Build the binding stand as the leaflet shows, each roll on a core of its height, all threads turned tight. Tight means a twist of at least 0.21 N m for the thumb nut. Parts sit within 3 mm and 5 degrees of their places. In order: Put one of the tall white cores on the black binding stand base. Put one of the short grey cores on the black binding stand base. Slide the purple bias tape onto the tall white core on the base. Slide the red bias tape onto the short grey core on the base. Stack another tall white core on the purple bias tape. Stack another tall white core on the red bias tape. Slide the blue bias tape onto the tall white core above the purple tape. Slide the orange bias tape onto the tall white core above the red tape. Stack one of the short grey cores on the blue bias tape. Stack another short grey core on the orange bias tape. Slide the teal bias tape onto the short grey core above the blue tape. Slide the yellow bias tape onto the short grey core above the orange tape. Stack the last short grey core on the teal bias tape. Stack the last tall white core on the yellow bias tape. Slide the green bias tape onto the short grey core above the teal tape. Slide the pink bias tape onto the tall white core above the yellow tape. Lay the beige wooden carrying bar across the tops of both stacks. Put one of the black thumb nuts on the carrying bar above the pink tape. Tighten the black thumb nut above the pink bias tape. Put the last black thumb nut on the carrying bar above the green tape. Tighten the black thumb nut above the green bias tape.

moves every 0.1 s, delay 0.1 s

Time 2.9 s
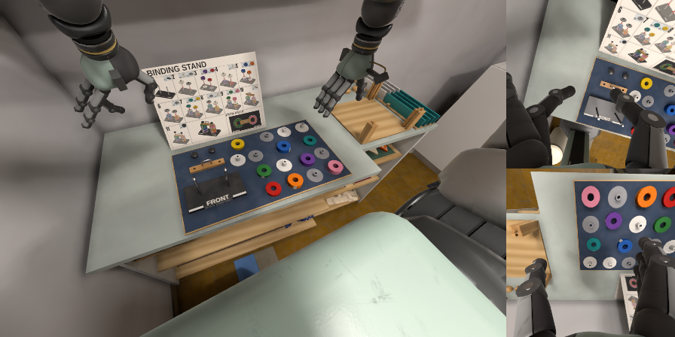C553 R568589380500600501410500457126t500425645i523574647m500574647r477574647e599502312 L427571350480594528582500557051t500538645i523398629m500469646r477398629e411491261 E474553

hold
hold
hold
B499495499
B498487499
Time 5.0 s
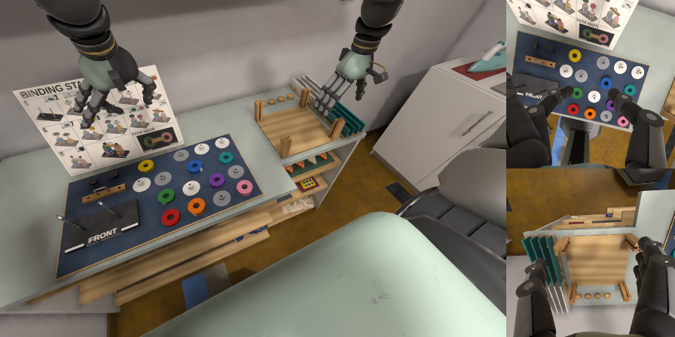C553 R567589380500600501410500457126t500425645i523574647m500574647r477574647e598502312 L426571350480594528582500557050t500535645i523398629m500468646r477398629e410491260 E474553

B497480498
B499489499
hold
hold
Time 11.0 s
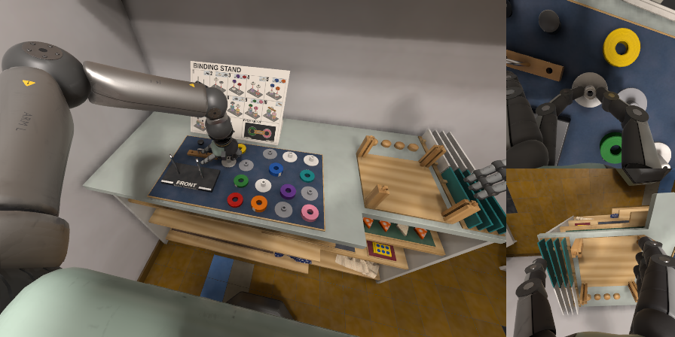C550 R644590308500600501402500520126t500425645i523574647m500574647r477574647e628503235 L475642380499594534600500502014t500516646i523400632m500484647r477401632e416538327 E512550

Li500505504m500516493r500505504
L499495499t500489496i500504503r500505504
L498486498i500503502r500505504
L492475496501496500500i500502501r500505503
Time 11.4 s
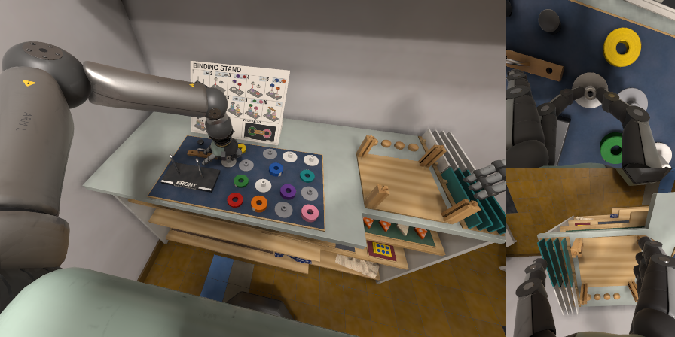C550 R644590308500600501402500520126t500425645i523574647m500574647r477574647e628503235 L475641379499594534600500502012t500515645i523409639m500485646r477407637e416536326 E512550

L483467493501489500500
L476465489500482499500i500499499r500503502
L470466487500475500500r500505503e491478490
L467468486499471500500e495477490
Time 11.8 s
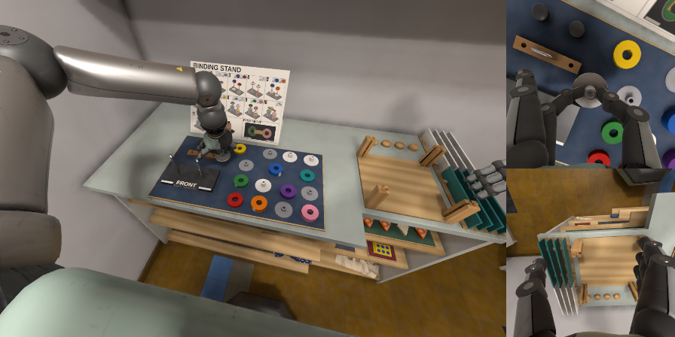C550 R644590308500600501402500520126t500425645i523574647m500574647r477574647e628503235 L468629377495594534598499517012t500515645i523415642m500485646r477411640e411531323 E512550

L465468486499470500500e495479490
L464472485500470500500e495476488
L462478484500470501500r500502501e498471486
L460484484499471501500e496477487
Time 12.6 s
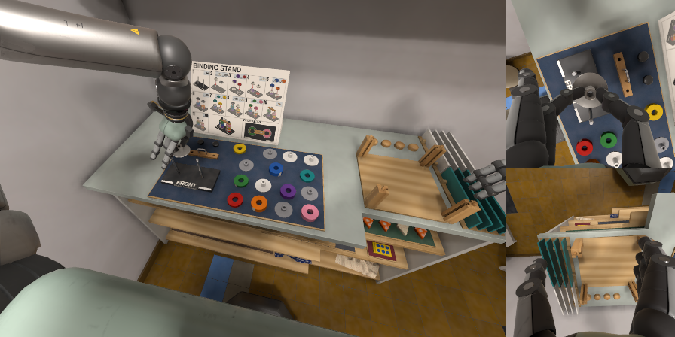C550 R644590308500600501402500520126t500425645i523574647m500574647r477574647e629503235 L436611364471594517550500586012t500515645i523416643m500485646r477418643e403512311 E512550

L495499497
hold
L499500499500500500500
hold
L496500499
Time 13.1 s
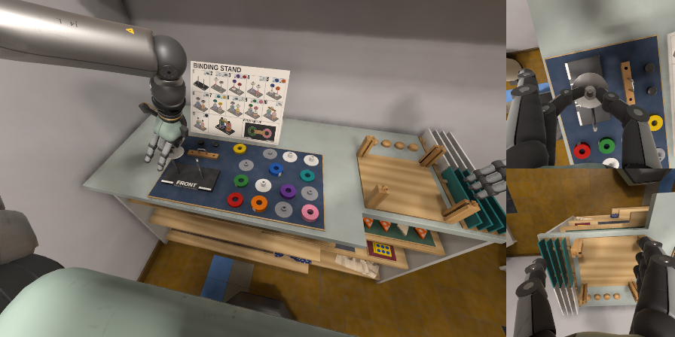C550 R644590308500600501402500520126t500425645i523574647m500574647r477574647e629503235 L434611363470594516546500589012t500515645i523416643m500485646r477418644e403512311 E512550

L492500498
L490500497
L490500497
L493499498
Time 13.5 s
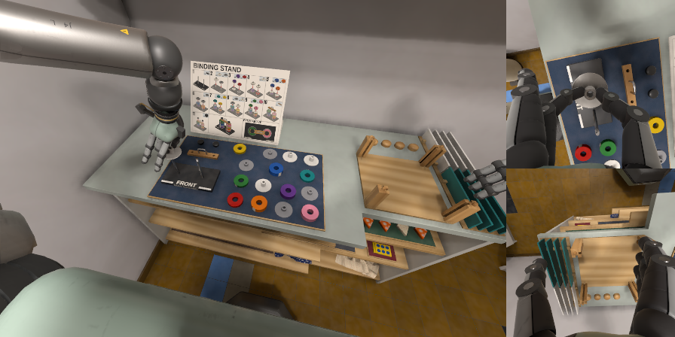C550 R644590308500600501402500520126t500425645i523574647m500574647r477574647e629503235 L431611362470594516546500589012t500515645i523416643m500485646r477418644e400513310 E512550

hold
hold
hold
L499500499
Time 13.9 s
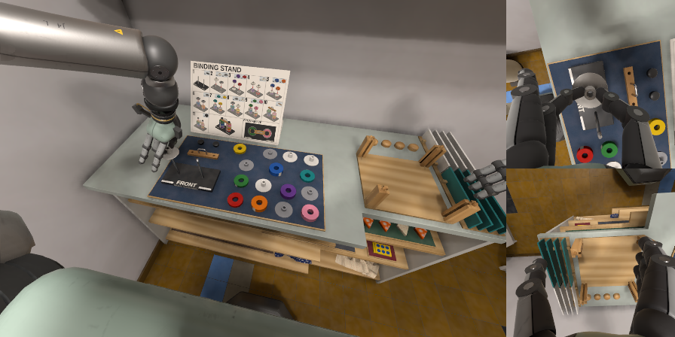C550 R644590308500600501402500520126t500425645i523574647m500574647r477574647e629503235 L430611362470594516546500589012t500515645i523416643m500485646r477418644e399513309 E512550

hold
L500500499
hold
L500499499
hold
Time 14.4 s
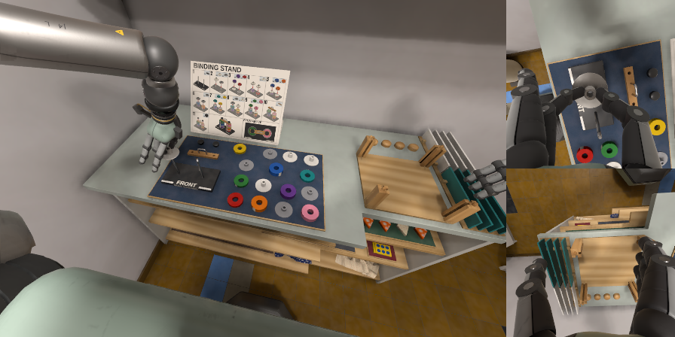C550 R644590308500600501402500520126t500425645i523574647m500574647r477574647e629503235 L430611362470594516546500589012t500515645i523416643m500485646r477418644e399513309 E512550

hold
L499501499
L499503499
L499505499
L499509499
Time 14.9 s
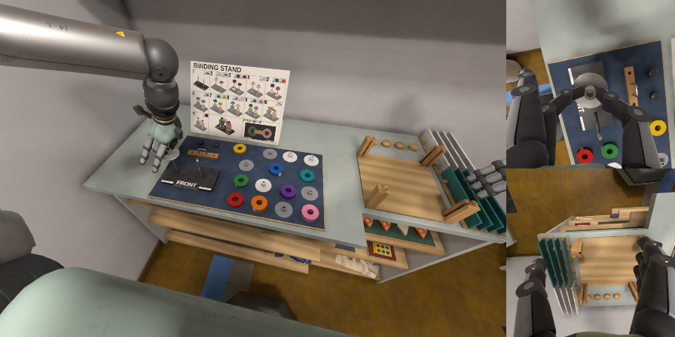C550 R644590308500600501402500520126t500425645i523574647m500574647r477574647e629503235 L430613362470594516546500589012t500515645i523416643m500485646r477418644e399514310 E512550

L499517499
L499526499
L500533499e506514511
L500537499e507516512
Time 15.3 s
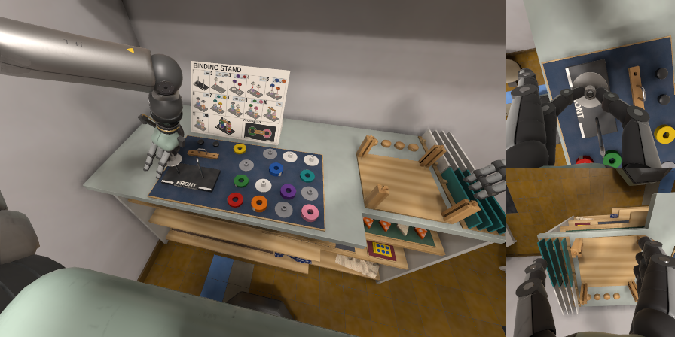C550 R644590308500600501402500520126t500425645i523574647m500574647r477574647e629503235 L430622362470594516546500589012t500515645i523416643m500485646r477418644e400517312 E512550

L500535499e505521512
L500531499e500526511
L500522499e500521508
L500514499e501512505
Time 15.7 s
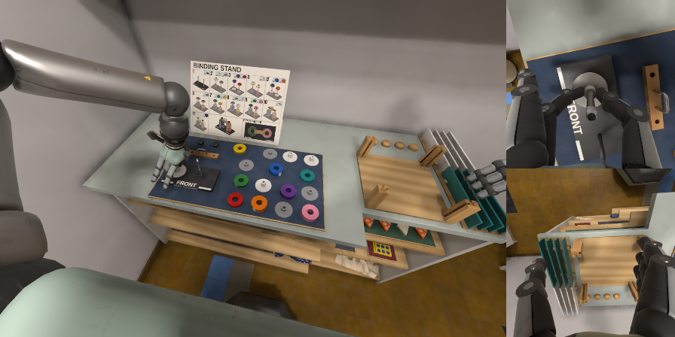C550 R644590308500600501402500520126t500425645i523574647m500574647r477574647e629503235 L430637362469594516546500589012t500515645i523416643m500485646r477418644e401526317 E512550

L500506499
hold
hold
hold
Lt500493497i500496498m500512496r500501500
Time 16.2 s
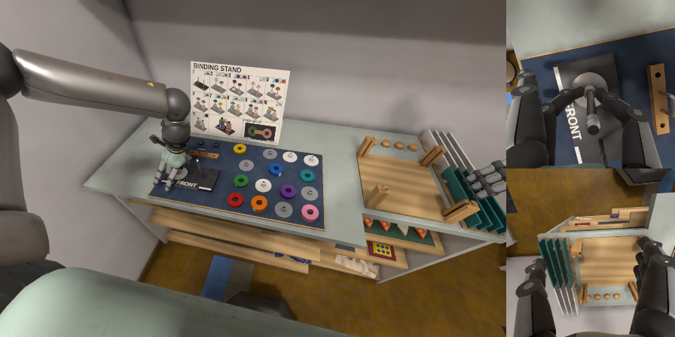C550 R644590308500600501402500520126t500425645i523574647m500574647r477574647e629503236 L430639362470594516546500589012t500515644i523416643m500485646r477418644e401529318 E512550

L500500499t500498499i500499499m500504499
Lt500501500i500501500m500499500r500499500
Lr500499500
Lt500501500i500500501
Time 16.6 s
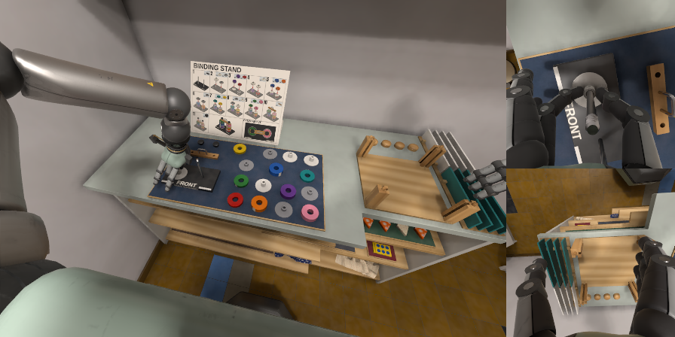C550 R644590308500600501402500520126t500425645i523574647m500574647r477574647e629503236 L430639362470594516546500589015t500516645i523416643m500483647r477418644e401529318 E512550

L500498499t500501500i500498499m500500499
L501488499t500505500i500496498m500498500r500496498
L505477500t500509500i500492495m500493500r500491494
L517468503500503500500t500511500i500488492m500490500r500489493
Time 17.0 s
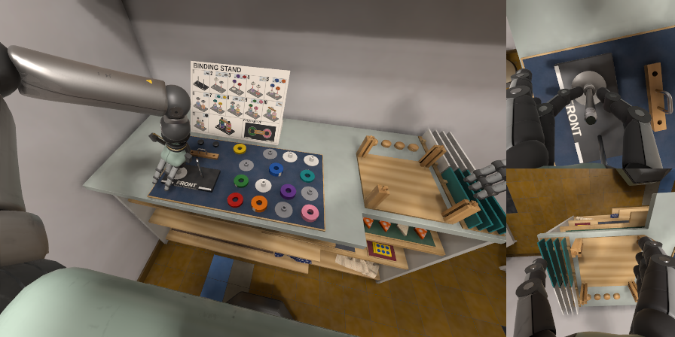C550 R644590308500600501402500520126t500425645i523574647m500574647r477574647e629503235 L431636362470594516546500589020t500519645i523413641m500481646r477416643e401528317 E512550

L530464504500505500500t500509500i500488491r500489493
L538465506500506500500t500506500i500492494r500488491
L542468507500508500500i500494495r500491493
L546476508500508500500r500494495e539483508
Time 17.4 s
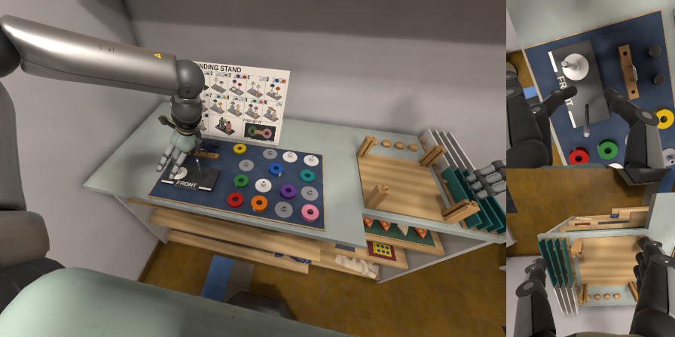C550 R644590308500600501402500520126t500425645i523574647m500574647r477574647e629503235 L444621365471594519553500585038t500528645i523401633m500472646r477402633e407521318 E512550

L549485508500508500500i500497497e549480507
L552491509500508500500e551486507
L551495509500508500500r500499499e547497508
L551498509500508500500i500497497e545504508
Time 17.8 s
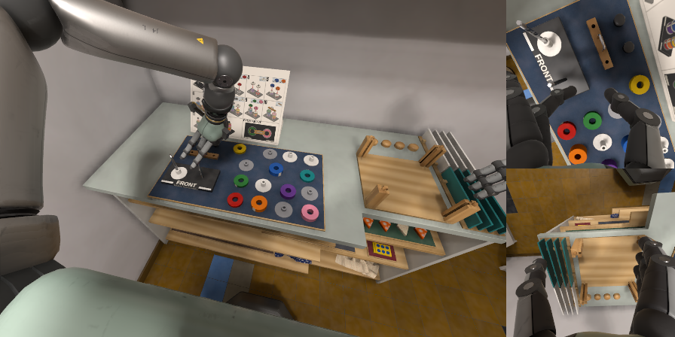C550 R644590308500600501402500520126t500425645i523574647m500574647r477574647e628503235 L467615369473594522563500577040t500529645i523400632m500472646r477398630e426513321 E512550

L550500509500508500500e545506506
L544507508500507499500e540510505
L536517506500506499500
L522529504501506500500
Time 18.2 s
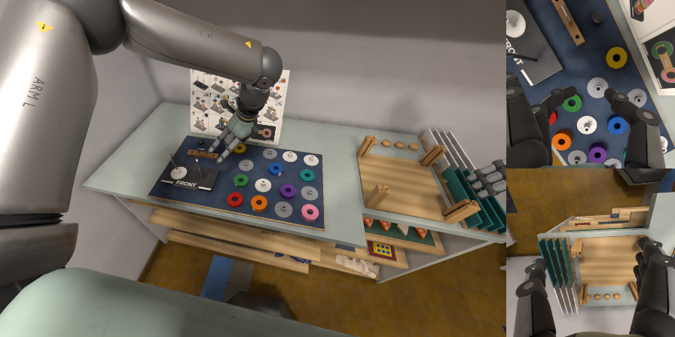C550 R644590308500600501402500520126t500425645i523574647m500574647r477574647e628503235 L489618374476594524572501569040t500529645i523400632m500472646r477399630e448516324 E512550

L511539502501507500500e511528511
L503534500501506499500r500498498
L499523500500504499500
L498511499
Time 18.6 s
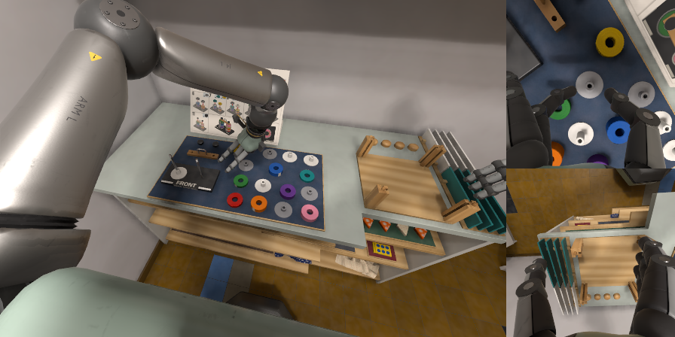C550 R644590308500600501402500520126t500425645i523574647m500574647r477574647e628503235 L493632374478594526577500563040t500529645i523400632m500472646r477399631e451525327 E512550

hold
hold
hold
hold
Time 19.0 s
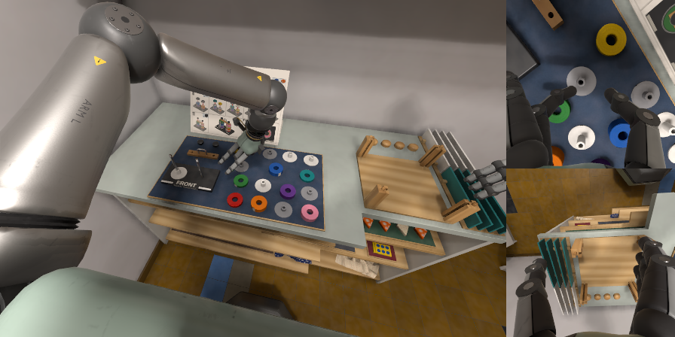C550 R644590308500600501402500520126t500425645i523574647m500574647r477574647e628503235 L493633374478594526578500563040t500529645i523400632m500472646r477399631e451527328 E512550

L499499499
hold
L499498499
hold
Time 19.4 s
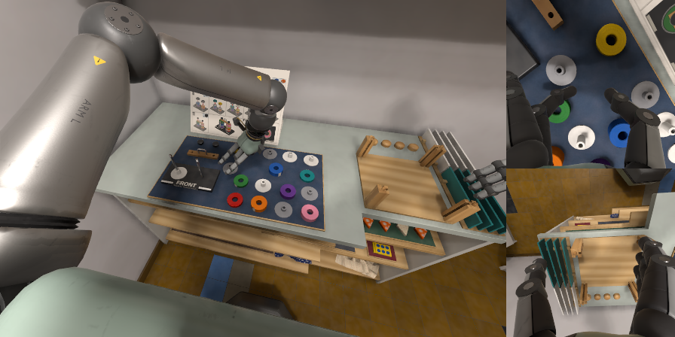C550 R644590308500600501402500520126t500425645i523574647m500574647r477574647e628503235 L493633374479594526578500563040t500529645i523400632m500472646r477399631e451526328 E512550

hold
hold
L490499497501495500500
L481499495501490500500
L472499493500487500500
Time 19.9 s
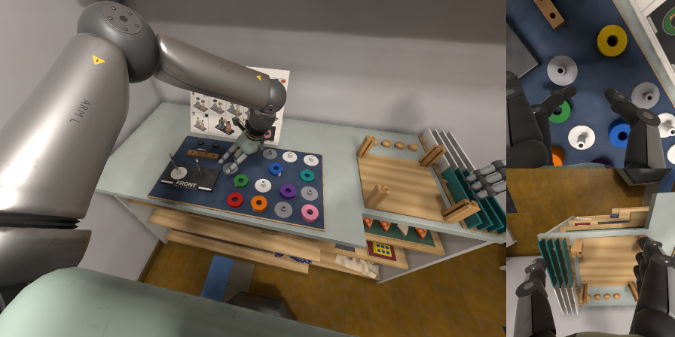C550 R644590308500600501402500520126t500425645i523574647m500574647r477574647e628503235 L491633374478594526576500565040t500529645i523400632m500472646r477399631e450526328 E512550

L467500491500484500500
L473500493500486499500
L482501495500491500500
L491501497500496500500
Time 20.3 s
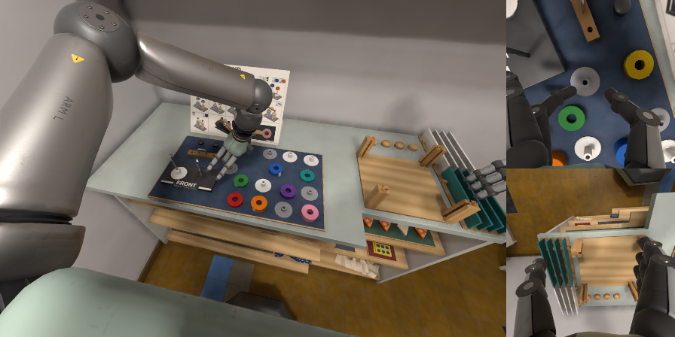C550 R644590308500600501402500520126t500425645i523574647m500574647r477574647e628503235 L480633371473594521561499579040t500529645i523400632m500472646r477399631e442527328 E512550

hold
hold
L499499499
L498500499t500499500i500497497m500501500r500498498
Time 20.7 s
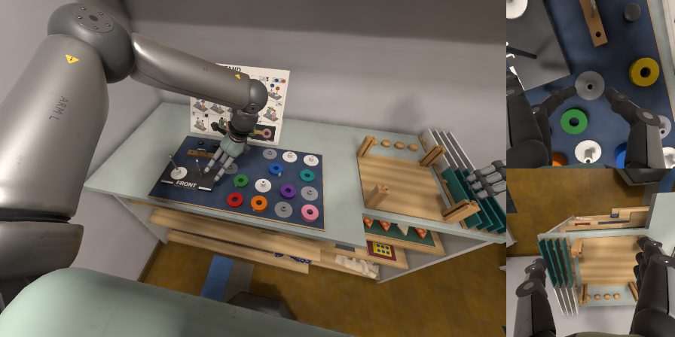C550 R644590308500600501402500520126t500425645i523574647m500574647r477574647e628503235 L478634370473594520558499581040t500529645i523400632m500472646r477399631e441527328 E512550

L499504499t500495500m500504500
L499510500
L499515500t500495500i500497497m500504500r500498498
L499517500t500495500m500504500
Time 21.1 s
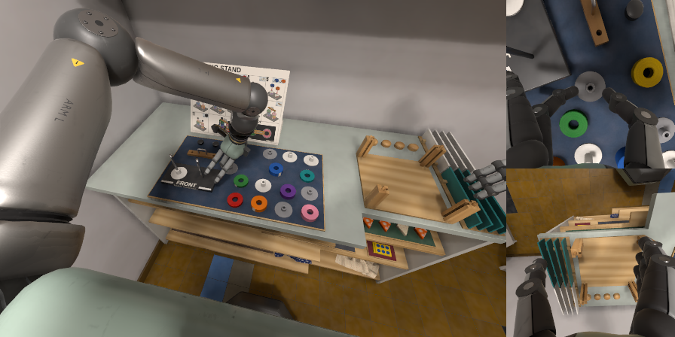C550 R644590308500600501402500520126t500425645i523574647m500574647r477574647e628503235 L477638371472594520558500581032t500525645i523401632m500476646r477400631e441530329 E512550

L499514500500500500500t500495500m500504500
L499509499t500495500m500504500
L499505499t500495500m500504500
L499502499t500495500m500504500
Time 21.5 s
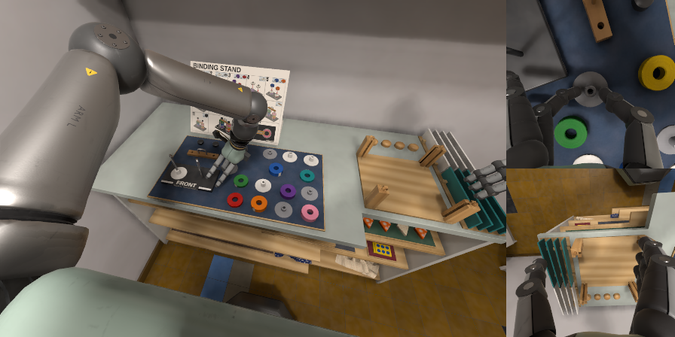C550 R644590308500600501402500520126t500425645i523574647m500574647r477574647e628503235 L477643371472594520558500581021t500520645i523401632m500480646r477400632e442533330 E512550

L499501499t500495500m500504500
L499501499t500495500m500504500
Lt500501500m500504500
L499500499t500498499m500503499
Lt500494498i500499499m500509497r500500499
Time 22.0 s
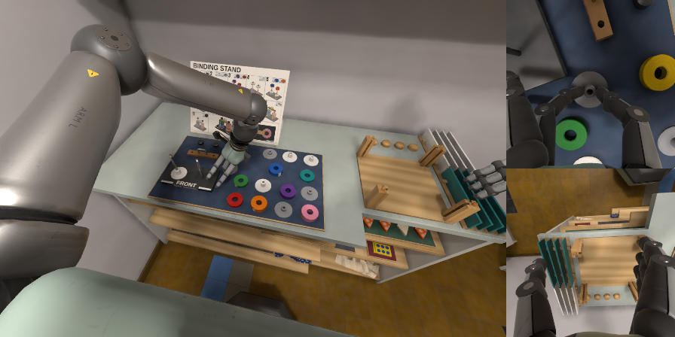C550 R644590308500600501402500520126t500425645i523574647m500574647r477574647e628503235 L477643371472594520558500581016t500517645i523401632m500484647r477400632e442533330 E512550

L499499499t500489496i500502502m500514494r500503503
L499491499i500505504m500514494r500506505
L499480499t500489496i500506504m500515494r500506504
L499468499i500506504r500506504e499479494
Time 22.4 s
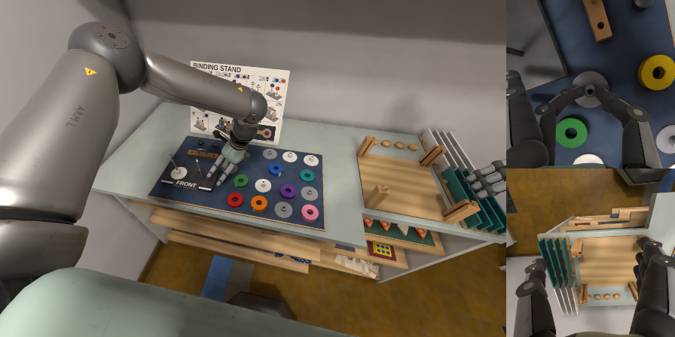C550 R644590308500600501402500520126t500425645i523574647m500574647r477574647e628503235 L478641370472594520558500581013t500515645i523405636m500485646r477405635e442532330 E512550

L499459499i500506504r500505503
L499454499i500507504r500507504
L497456498e497472489
L489464494500504500500i500505503r500507504e491469486
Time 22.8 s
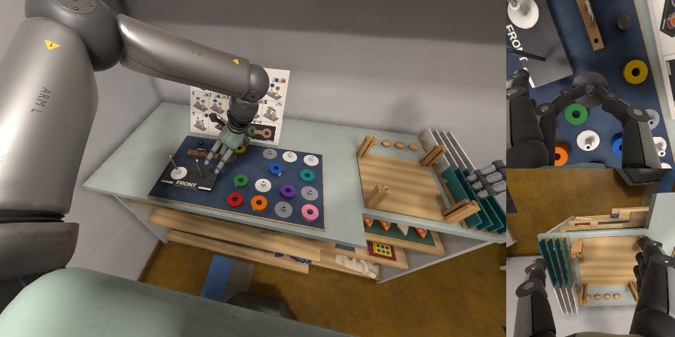C550 R644590308500600501402500520126t500425645i523574647m500574647r477574647e628503235 L478623371473594520558499581013t500515645i523413641m500485646r477413641e440521326 E512550

L479471488500510500500i500505503r500506503e478473485
L468482482499513500500e462482485
L461489478499515500500r500504502
L460495478500514500500
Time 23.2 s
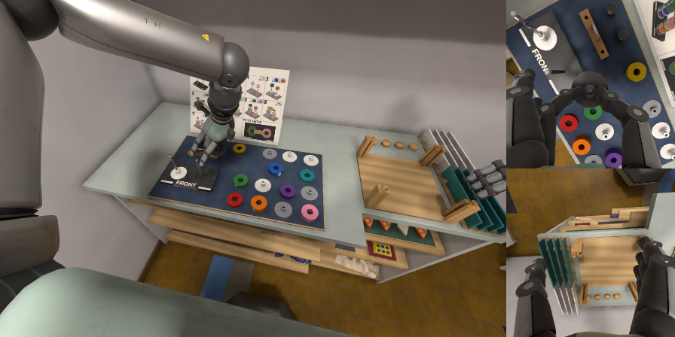C550 R644590308500600501402500520126t500425645i523574647m500574647r477574647e628503235 L465611364477594525572500569013t500515645i523419644m500485646r477420644e423508317 E512550

L465498480500513500500
L475500484499510500500e467505490
L484500490500506501500e479506494
L492500495
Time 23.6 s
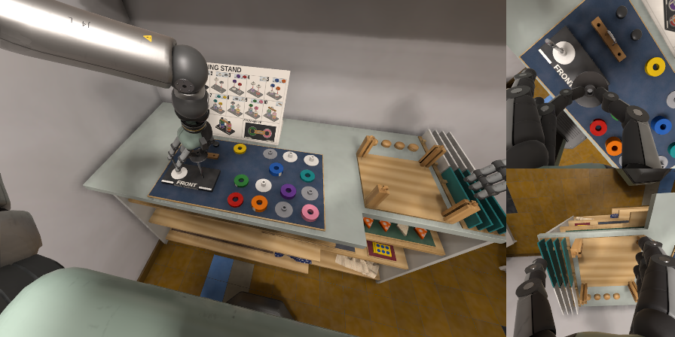C550 R645590308500600501402500520126t500425645i523574647m500574647r477574647e629503236 L455611358481594528581500558013t500515645i523419644m500485646r477421645e410509313 E512550

L497500498
L499499499499500500500
hold
hold
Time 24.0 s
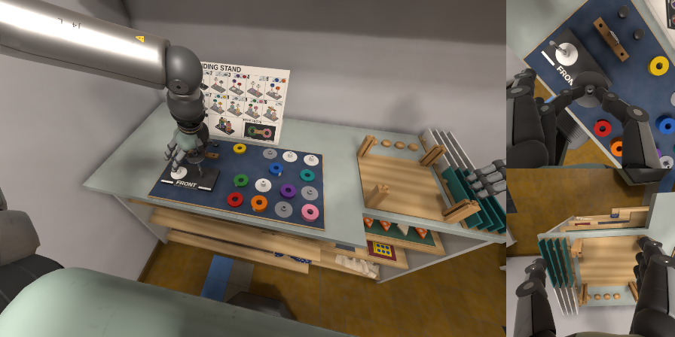C550 R644590308500600501402500520126t500425645i523574647m500574647r477574647e628503235 L453611357480594528582500557013t500515645i523419644m500485646r477421645e407509311 E512550

L499502500
L499505500
L499507500
L499509500
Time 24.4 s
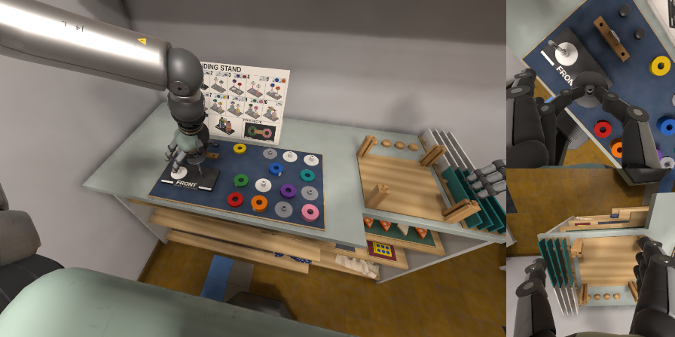C550 R644590308500600501402500520126t500425645i523574647m500574647r477574647e628503235 L453613357480594528582501557013t500515645i523419644m500485646r477421645e407510312 E512550

L499517499
L500526499
L500533499
L499537499e501528515
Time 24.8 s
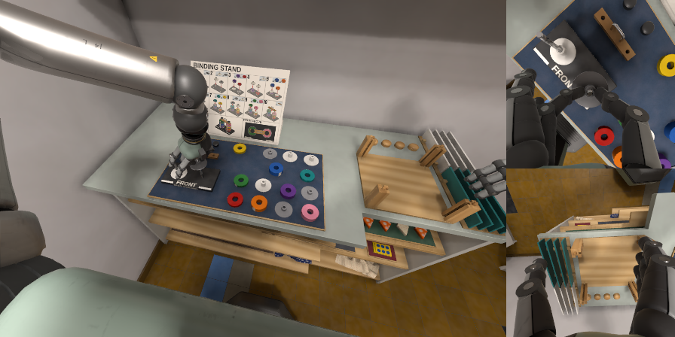C550 R644590308500600501402500520126t500425645i523574647m500574647r477574647e628503235 L453622357480594528582501557013t500515645i523419644m500485646r477421645e409514315 E512550

L499535500e501530514
L499532500e501529512
L500522499e499523508
L499514499501500499500e497517504
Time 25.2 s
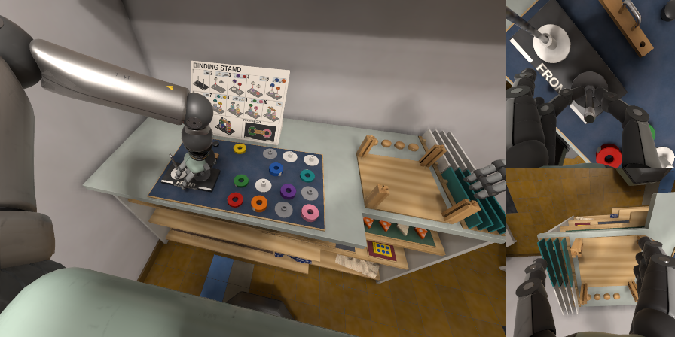C550 R644590308500600501402500520126t500425645i523574647m500574647r477574647e628503235 L453637357480594527582501557012t500515645i523419644m500485646r477421645e409526321 E512550

L499506499e499509502
Le501503501
hold
hold
Lt500493497m500512496r500501500
